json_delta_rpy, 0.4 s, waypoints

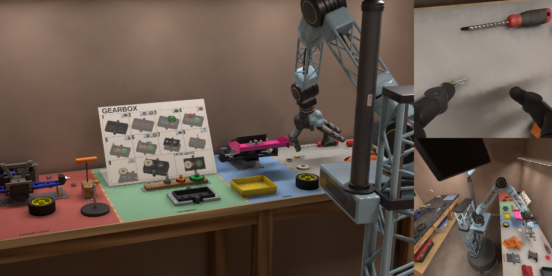R 722 59 941, 33 -26 -91, -14 -97 22, 83, tips 0 -55 176, 30 125 157, 0 52 178, -30 125 157. Base. Camera -1637 955 1720, 94 -18 -29, -19 -98 0

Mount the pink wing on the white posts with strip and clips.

{"arm": {"position": {"x": 3.8, "y": 17.4, "z": 18.0}, "rotation": {"roll": -2.6, "pitch": 9.9, "yaw": 30.4}, "grip": 0.33, "thumb": {"thumb_x": 0.0, "thumb_y": 17.5, "thumb_z": -16.2}, "index": {"index_x": 0.0, "index_y": 0.3, "index_z": -0.1}, "middle": {"middle_x": 0.0, "middle_y": -18.4, "middle_z": -17.6}, "ring": {"ring_x": 0.0, "ring_y": -0.3, "ring_z": 0.1}}}
